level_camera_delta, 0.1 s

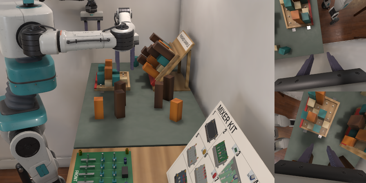R -56 535 1443, 1 100 1, 96 -1 28, 58. L -265 508 1867, 0 100 0, -100 0 -7, 58. Camera 675, 0 42 91, 100 -1 0

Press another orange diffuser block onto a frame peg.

R537498458500490501500 L500500500500500500500
